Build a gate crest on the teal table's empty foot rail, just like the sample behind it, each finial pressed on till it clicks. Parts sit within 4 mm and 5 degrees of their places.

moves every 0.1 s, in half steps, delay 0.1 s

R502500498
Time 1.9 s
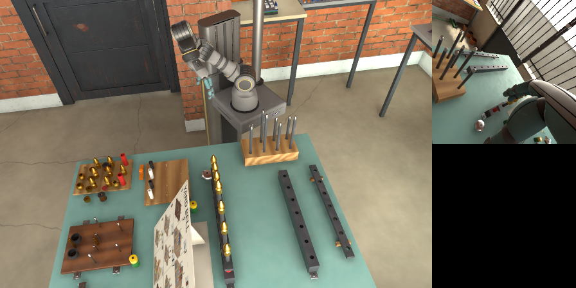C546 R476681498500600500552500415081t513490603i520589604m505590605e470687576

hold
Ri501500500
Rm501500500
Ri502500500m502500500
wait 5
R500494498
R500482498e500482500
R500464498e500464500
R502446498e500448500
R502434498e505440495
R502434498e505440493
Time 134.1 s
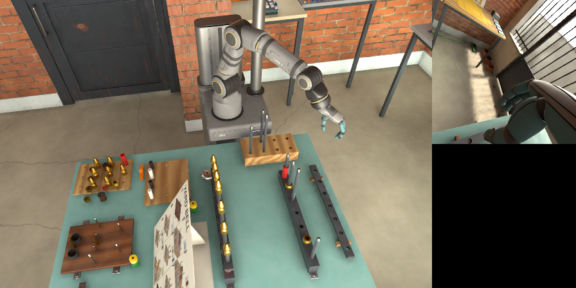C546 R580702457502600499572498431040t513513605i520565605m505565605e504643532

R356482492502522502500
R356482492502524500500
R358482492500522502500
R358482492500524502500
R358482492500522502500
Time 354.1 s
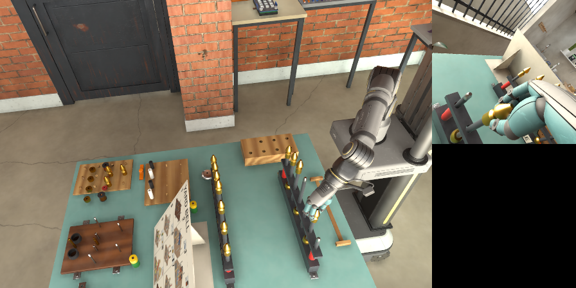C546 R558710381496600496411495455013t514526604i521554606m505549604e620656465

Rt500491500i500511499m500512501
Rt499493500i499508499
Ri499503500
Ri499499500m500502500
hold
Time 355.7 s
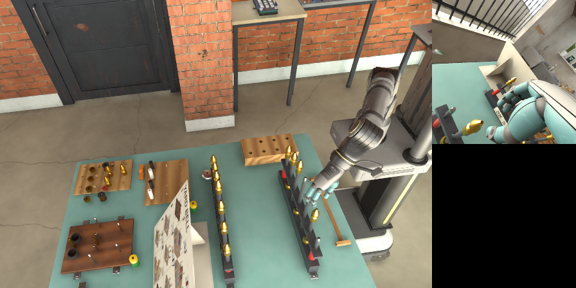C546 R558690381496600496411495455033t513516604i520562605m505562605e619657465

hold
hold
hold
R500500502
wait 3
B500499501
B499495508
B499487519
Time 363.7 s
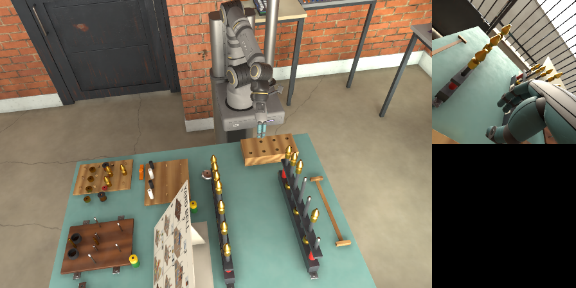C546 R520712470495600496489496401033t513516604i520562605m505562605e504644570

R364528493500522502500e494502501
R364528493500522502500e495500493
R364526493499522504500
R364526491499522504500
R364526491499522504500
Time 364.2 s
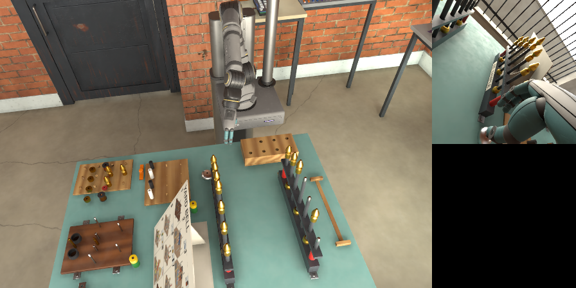C546 R492718469493600497473495404033t513516604i520562605m505562605e504644569

R364528491499520504500
R366528494499520504500
R378524493500518502500
R392522493500518502500
R402520494500516502500
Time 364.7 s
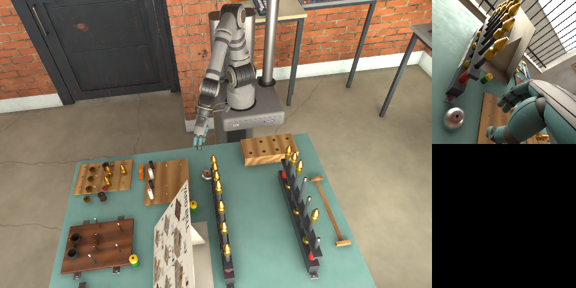C546 R466724467492600498460495408033t513516604i520562605m505562605e505643557

R410516496499514504500
R416512494499512504500
R422512493499512504500
R416516492499514504500
R398522494500516502500
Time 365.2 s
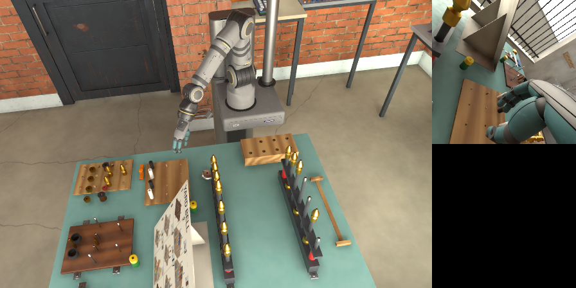C546 R448727467489599499452494413033t513516604i520562605m505562605e510645541

R380526493498518502500
R368530494498520502500
R364530493498522502500
R364528493499522504500
R364526493499522504500
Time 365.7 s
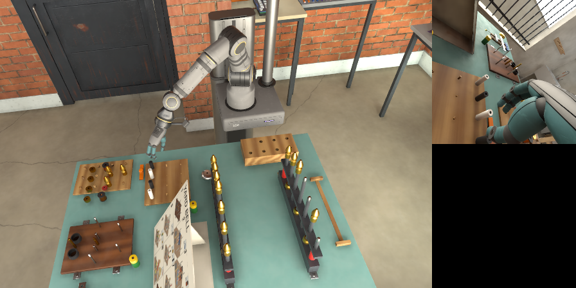C546 R421733466488599500440493421033t513516604i520562605m505562605e500653524

R366526494499520504500
R366526494497520504500
R370524492497520504500
R386522492497518504500
R414516494500514502500
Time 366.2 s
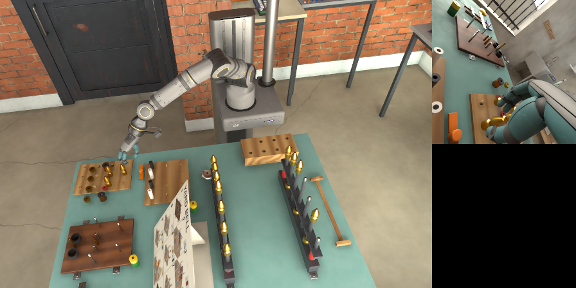C546 R394738464487599502429492430033t513516604i520562605m505562605e485669513

R446508497500510502500
R472502498
hold
hold
hold
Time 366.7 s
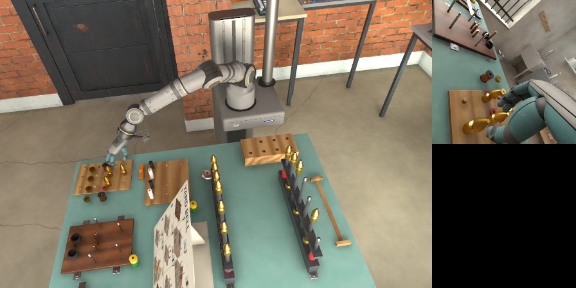C546 R386740464486599502426491433033t513516604i520562605m505562605e480675512

hold
R502498498
hold
R504496499
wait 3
R502512500
R502526500
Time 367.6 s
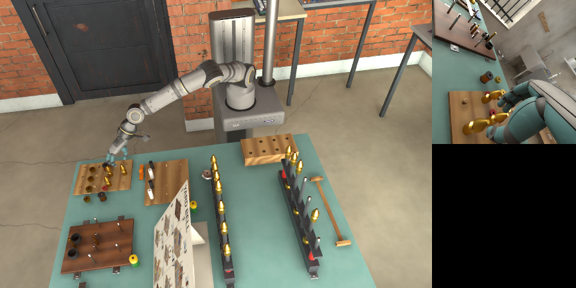C546 R387739464486599502426491433033t513516604i520562605m505562605e481674512

R502552502
R502568502e489522492
R502568502
R502554500500500502500
R500530500
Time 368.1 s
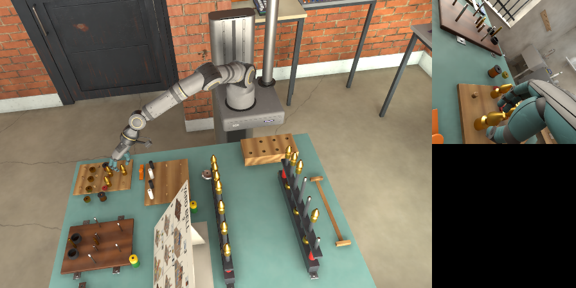C546 R387751464486599502426491433033t513516604i520562605m505562605e478678511

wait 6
R500500500
hold
hold
Rt500505500i500495500m500495500
Rt500511500i500489500m500489500
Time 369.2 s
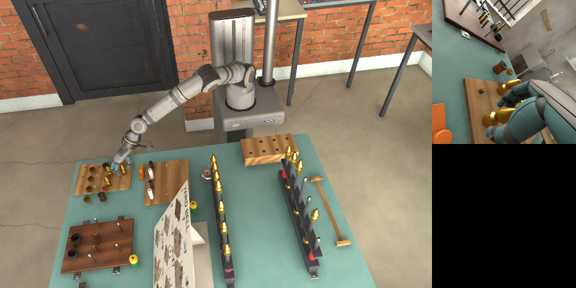C546 R387753465485599502426491433033t513517604i520562605m505562605e478678511

Rt500512500i500488500m500488500
Rt500503499i500498499m500499499
Rt500499500i500498500m500499500
Rt500501500i500499500m500499500
Rt500506499i500495499m500495499
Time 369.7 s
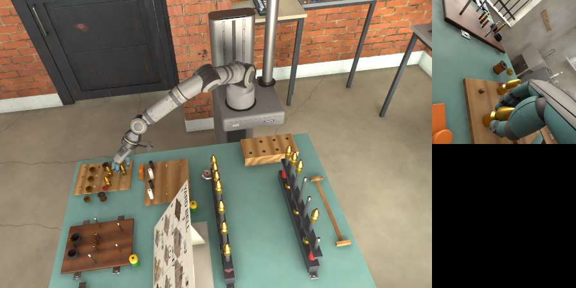C546 R387753465485599502426491433015t513525604i520553605m505553605e478678511

Rt500501500i500498500m500499500
hold
Rt501503499i499499500m500499500
Rt501508498i499496499m500497499
Rt501510497i499495498m500496498
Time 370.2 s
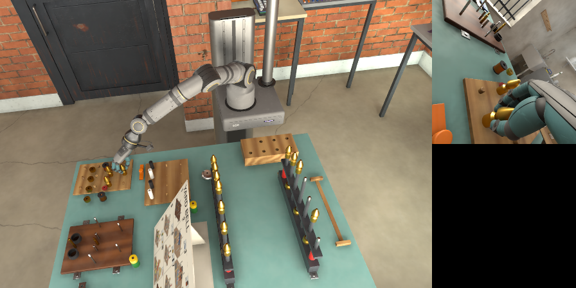C546 R387753465485599502426491433010t513528604i520550605m506551605e478678511

R500494500
R500484500m499496499
R500466500
R502444500
R502434500
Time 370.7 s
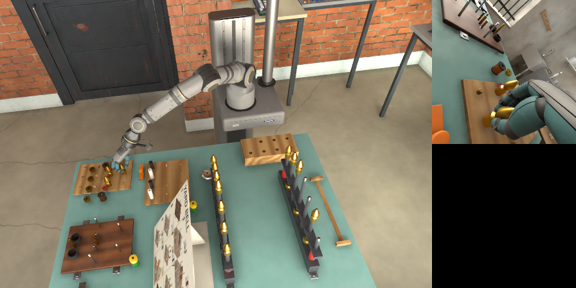C546 R387750465486599502426491433008t513529603i520550605m505550605e479677511

R502434498
R500452500
R500472500
R500488500
hold
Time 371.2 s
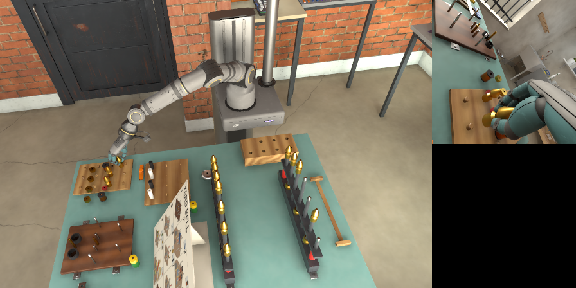C546 R387740465485599502426491433007t513529603i520550605m505550605e481674512

hold
hold
B500502498
B498508492
Rt500507498m500496498 B496517484
B493526474
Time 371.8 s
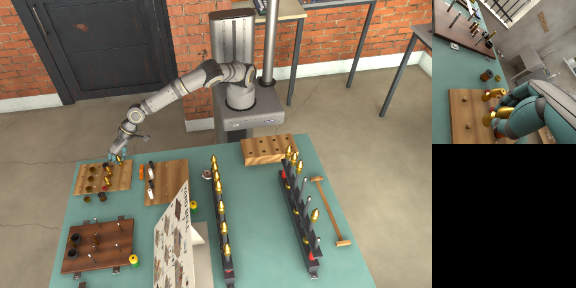C546 R387740467486599502425491434007t513529603i520550605m505550605e482674513

B492535465
B490544456
B489552449
B488558443
B488564437
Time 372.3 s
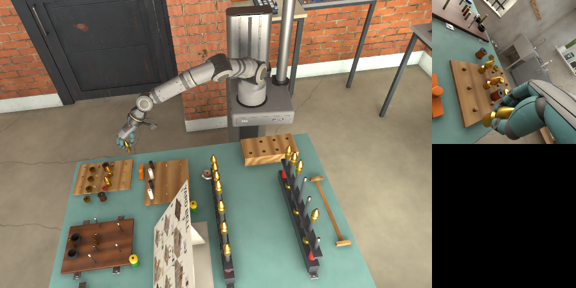C546 R393740492486599504417491445007t512529603i520549605m505549605e495674525

B487568432
B486572428
B485574426
B486576425
B486576425
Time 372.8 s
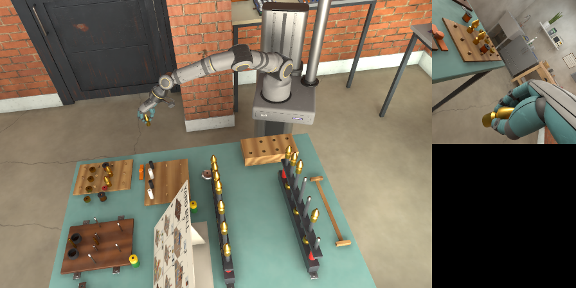C546 R411740532487599507406491466007t512529603i520549605m505549605e519674540

B486574427
B486571429
B487567433
B488563438
B488557444
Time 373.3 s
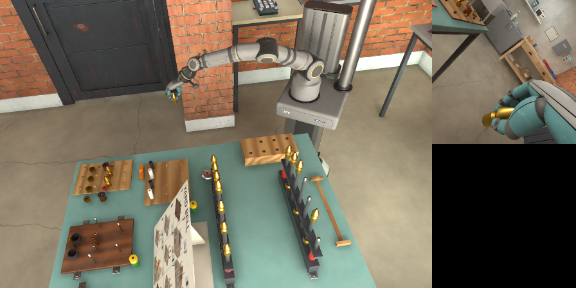C546 R439740566490599510401491490007t512529603i520549605m505549605e545674548

B489549451
B491541459
B493533467
Rt499507498 B495524476
B496515485
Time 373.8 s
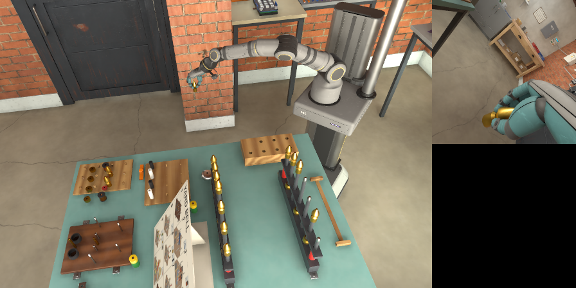C546 R460740584491599512401490505007t512529603i520549605m505549605e560674550

B498507493
B500505491
B502509482
B503517469
B504525457
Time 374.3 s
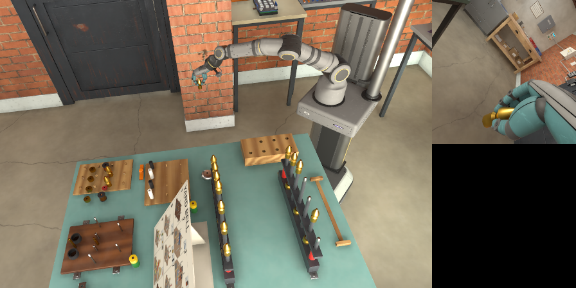C546 R464740589492599512401491510007t511529603i520549605m505550605e563674551

B505532446
B506537436
B507541428
B508544422
B508546417
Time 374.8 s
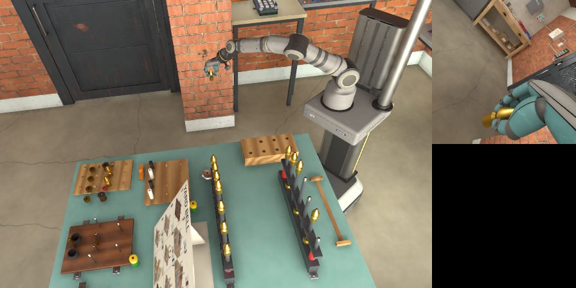C546 R482740609495599514405491530007t511529603i520549605m505550605e571674551

B509548414
B509549413
B509548415
B509546419
Rt501507498 B508543424
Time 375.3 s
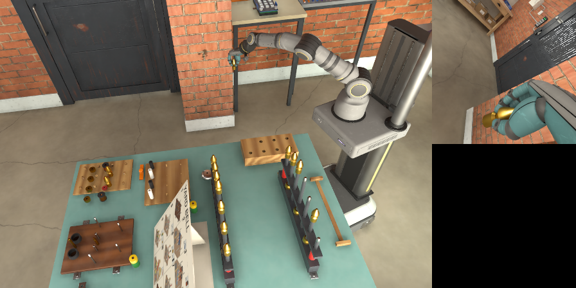C546 R514740629499599515418491556007t511529603i520549605m505550605e582674548

B507539431
B506534439
B505529449
B503522460
B502515473
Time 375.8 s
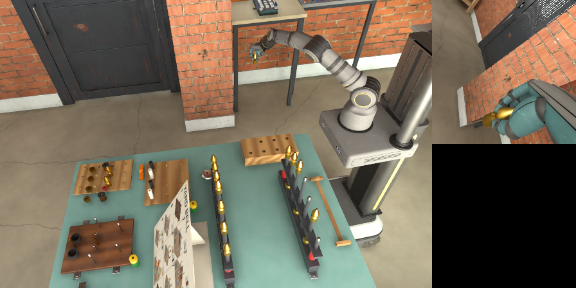C546 R540740638502599515432491572007t511529603i520549605m505550605e589674545

B501508485
hold
hold
hold
hold
